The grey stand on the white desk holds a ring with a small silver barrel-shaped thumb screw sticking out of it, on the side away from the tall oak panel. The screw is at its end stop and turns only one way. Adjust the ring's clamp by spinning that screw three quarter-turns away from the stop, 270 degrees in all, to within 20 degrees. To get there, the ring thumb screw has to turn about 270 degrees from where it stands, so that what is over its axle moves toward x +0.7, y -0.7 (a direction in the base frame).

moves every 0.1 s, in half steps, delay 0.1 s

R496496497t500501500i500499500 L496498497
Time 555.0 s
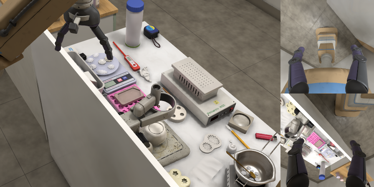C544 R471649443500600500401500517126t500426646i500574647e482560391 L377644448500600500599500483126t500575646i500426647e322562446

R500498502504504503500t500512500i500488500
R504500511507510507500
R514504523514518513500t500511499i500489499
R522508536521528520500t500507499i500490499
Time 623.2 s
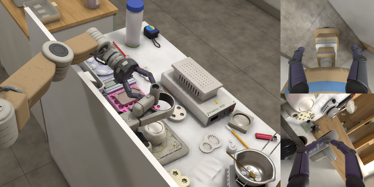C544 R521701456570522432567446551020t500481646i500518647e449661444 L377687448500600500599500483126t500575646i500426647e323609449

R497494495473492526500
R497496493473492528500
R497496493473492528500
R497494493473494526500
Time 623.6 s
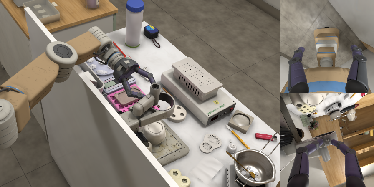C544 R521700456570523432572471564020t500481646i500518647e452661443 L377687448500600500599500483126t500575646i500426647e323609449

R497496493475494524500
R497496491478494523500
R497494491483496517500
R497494491490496510500
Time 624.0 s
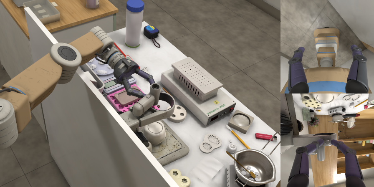C544 R521701456569523431571495570019t500482646i500518647e455662442 L377687448500600500599500483126t500575646i500426647e323609449

R499496492495498505500
hold
hold
hold
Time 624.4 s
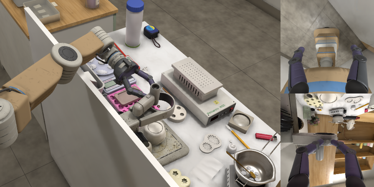C544 R521700456568523431571501571019t500482646i500518647e455662442 L377687448500600500599500483126t500575646i500426647e323609449

Rt500504500i500495500
hold
Rt500504500i500495500
Rt500504500i500499500
Rt500504501
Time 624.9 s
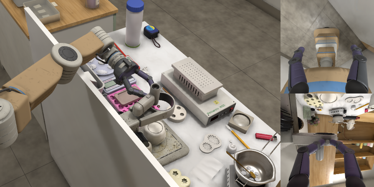C544 R521700456568523431571501570012t500485646i500514647e456662442 L377687448500600500599500483126t500575646i500426647e323609449

hold
Rt500501500i500496499
Rt500505497i500488495
Rt500510495i500481492
Rt500512494i500480490
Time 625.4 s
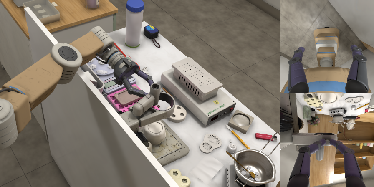C544 R521700456568523431571501570009t500488646i500513647e456662442 L377687448500600500599500483126t500575646i500426647e323609449

Ri500481491
hold
Ri500481492
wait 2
R499494494503500496500
R499494494507502493500
R499494494512502488500
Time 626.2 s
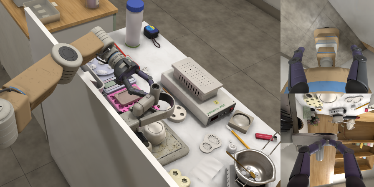C544 R521700456569523431571499570007t500489645i500512646e456662442 L377687448500600500599500483126t500575646i500426647e323609449

R499494494517504483500
R497496493522506477500
R497496493525508472500
R497494493527508472500
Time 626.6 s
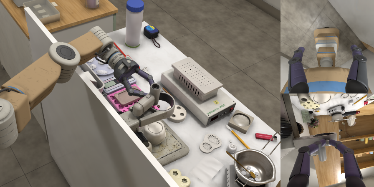C544 R521701456569523431572482567007t500488645i500512646e454661442 L377687448500600500599500483126t500575646i500426647e323609449

R497494495527508472500t500507497i500488495
R497496495527506472500t500509497i500486494
R497498495527506472500t500505498i500492497
R497496495527506472500t500505498i500493497
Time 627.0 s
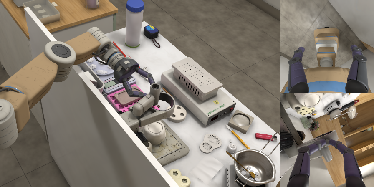C544 R521700456570522432570456557007t500488645i500512646e451661443 L377687448500600500599500483126t500575646i500426647e323609449

R496496497527506472500
R496494497529508473500i500492497
R496496497529506473500
R496496497527506472500
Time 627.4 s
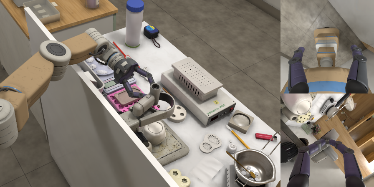C544 R521700456570522432562434542008t500487645i500512646e448661444 L377687448500600500599500483126t500575646i500426647e323609449

R494496497527506472500
R495496495527506474500
R495494495527506474500
R494496497522506477500
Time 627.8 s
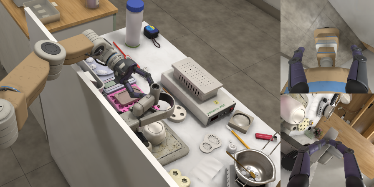C544 R521700456571521433548416525008t500487645i500512646e444662445 L377687448500600500599500483126t500575646i500426647e323609449

R496496497520506479500
R496496497515504486500
R496496497510502492500
hold
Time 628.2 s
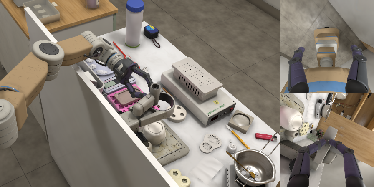C544 R521700456571520433538408513009t500487645i500512646e443662445 L377687448500600500599500483126t500575646i500426647e323609449

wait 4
R496496497
hold
hold
Rt500507497i500491496
Rt500510496i500486495
R496496497498498502500t500512495i500484493
R496494497495498505500t500514494i500480491
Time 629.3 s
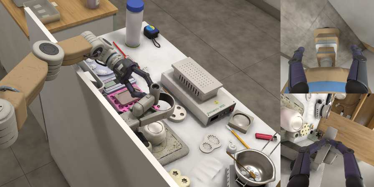C544 R521701456571520433537408512008t500488645i500512646e443663445 L377687448500600500599500483126t500575646i500426647e323609449

R496494497488498510500t500511495i500484493
R496494497483496515500t500513494i500481491
R497496495478494521500t500516492i500478489
R497494495475494524500t500518491i500475487
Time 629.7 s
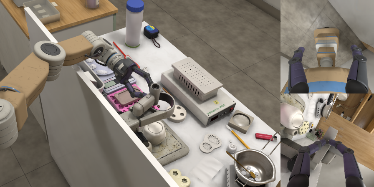C544 R521701456571520433543412520007t500488645i500512646e444662445 L377687448500600500599500483126t500575646i500426647e323609449

R496494497473494526500t500520489i500472484
R499494496473492528500t500518491i500474486
R497494495473492528500t500520490i500472485
R497494495473492528500t500522488i500469482
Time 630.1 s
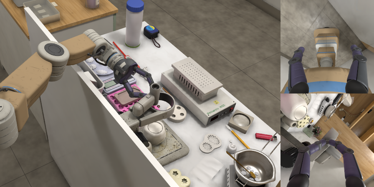C544 R521701456571521432557427537006t500489645i500511646e446662444 L377687448500600500599500483126t500575646i500426647e323609449

R499494496473494526500
R497494495473494526500
R497494495473492526500
R497494495473492528500
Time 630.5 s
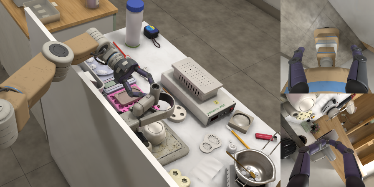C544 R521701456570522432567448552006t500489645i500511646e450662444 L377687448500600500599500483126t500575646i500426647e323609449

R499494496473492528500
R499494496473492528500
R499494496473492526500
R499494496475494526500
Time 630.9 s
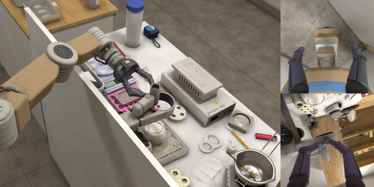C544 R521701456570523432572473564006t500489644i500512646e453661443 L377687448500600500599500483126t500575646i500426647e323609449

R499496496478494523500
R499496496480494519500
R499496496485494514500e498502502
R499496496492496509500t500520490i500468481
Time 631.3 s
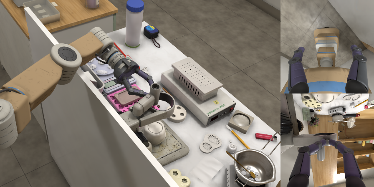C544 R521700456569523431572496570006t500489644i500512647e455662442 L377687448500600500599500483126t500575646i500426647e323609449

hold
hold
R499496496500500500500t500515493i500475487
Rt500505498i500491497
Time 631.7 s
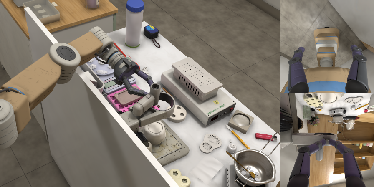C544 R521700456569523431571501571006t500489644i500512647e454662442 L377687448500600500599500483126t500575646i500426647e323609449

Rt500499500i500501500
Rt500497500i500503500
Rt500496500i500504500
hold
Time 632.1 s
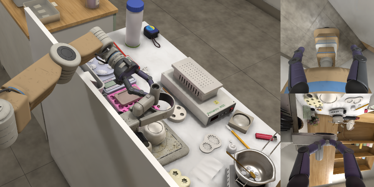C544 R521701456569523431571502571010t500487645i500514647e455662442 L377687448500600500599500483126t500575646i500426647e323609449

hold
hold
hold
R495494495505500497500i500502499
R495494495508502491500t500499501
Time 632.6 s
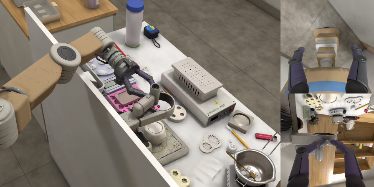C544 R522701456569523431571501571016t500484645i500517647e455662442 L377687448500600500599500483126t500575646i500426647e323609449

R495494495515504484500t500498501
R497496495522506477500t500498501
R497496495527508472500
R495496495527508472500
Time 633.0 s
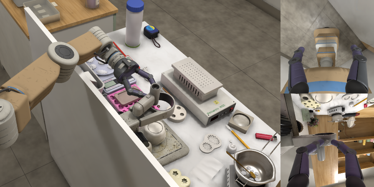C544 R521700456569523431572487568019t500483646i500518646e453661443 L377687448500600500599500483126t500575646i500426647e323609449

R495496495527508472500
R496494497527508472500t500499500
R496496497529508471500
R497496495527506472500
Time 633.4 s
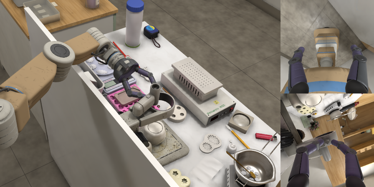C544 R521700456569522431571460559020t500482646i500518646e450662444 L377687448500600500599500483126t500575646i500426647e323609449

R495496495527506472500
R494494497527506472500
R497494495529508471500
R497496495529508471500
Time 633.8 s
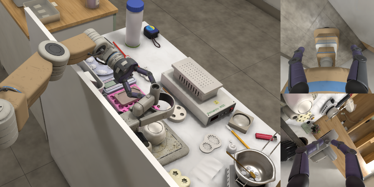C544 R521700457570521432563436545020t500481646i500518646e446662445 L377687448500600500599500483126t500575646i500426647e323609449

R497496495527506472500
R496496497527506472500
R497496495527506472500
R497496495527506474500
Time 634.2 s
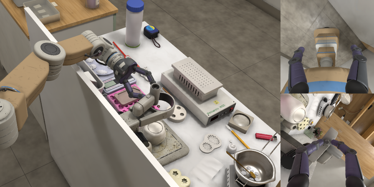C544 R521700457571520433550417527020t500481646i500518646e443662445 L377687448500600500599500483126t500575646i500426647e323609449

R497496495520504481500
R496496497512502488500
R497496495
R497496495502500498500
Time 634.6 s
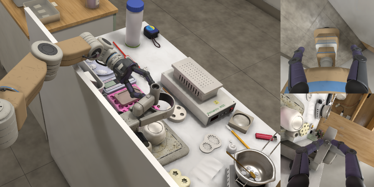C544 R521700457571520433538408513020t500481646i500518646e441663445 L377687448500600500599500483126t500575646i500426647e323609449

hold
hold
Rt500504500i500496500
hold
Rt500504500i500496500
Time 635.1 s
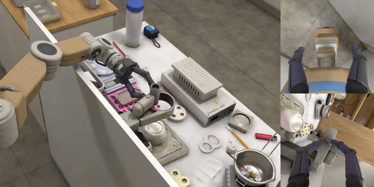C544 R521701457572520433537408512017t500483646i500517646e441663445 L377687448500600500599500483126t500575646i500426647e323609449

Rt500504500i500496500
Rt500504500i500496500
Rt500504500i500496500
Rt500503499i500495498
Rt500511495i500483492
Rt500519490i500472484
Rt500521488i500470482
Rt500521489i500470483
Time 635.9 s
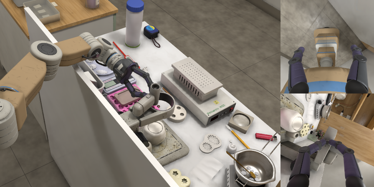C544 R521701457572520433537408512006t500489645i500512646e441663445 L377687448500600500599500483126t500575646i500426647e323609449

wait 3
R497494495498500502500
R497494495495498505500
R497494493488498510500
R497494495483496515500
R499494494478494521500
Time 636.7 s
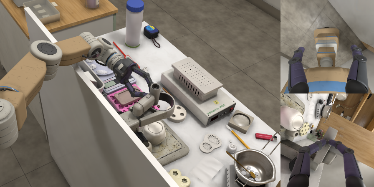C544 R521701456571520433541410516006t500489645i500511646e441663445 L377687448500600500599500483126t500575646i500426647e323609449

R497494493475494524500
R497494495473494526500
R499494496471494527500
R499494494471492527500
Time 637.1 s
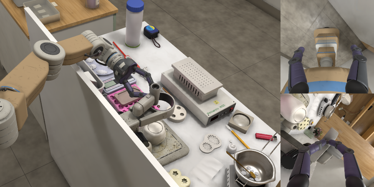C544 R521701456571521432554422532006t500489645i500512646e444662445 L377687448500600500599500483126t500575646i500426647e323609449

R497494493473492526500
R497494495473492526500
R499494496473492526500
R499494494473492528500
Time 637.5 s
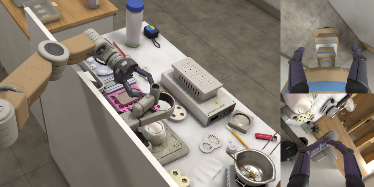C544 R521701456570521432565442549006t500489645i500512646e447662444 L377687448500600500599500483126t500575646i500426647e323609449

R497494493473494526500
R499494494473494528500
R499494494473492528500
R499494494475492526500
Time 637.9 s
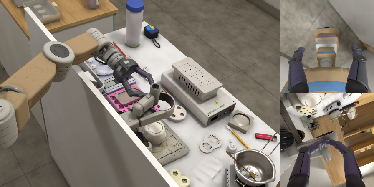C544 R521701456569522431571466561006t500489645i500512646e451662443 L377687448500600500599500483126t500575646i500426647e323609449

R499494494475492524500
R499494494478494523500
R499494494480494519500
R499494492485496514500
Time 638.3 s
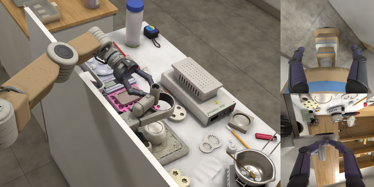C544 R521701456569523431572491569006t500489645i500511646e453662443 L377687448500600500599500483126t500575646i500426647e323609449

R499494492492498509500
hold
R500496490
hold
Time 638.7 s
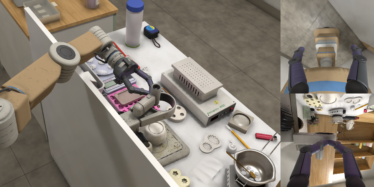C544 R521700457569524431570501571000t500495642i500508645e454661442 L377687448500600500599500483126t500575646i500426647e323609449

hold
R499496492t500511494i500476486
R497496493t500502499i500488494
R497496495t500491502i500504500
R499496496500500500500t500487504i500510502
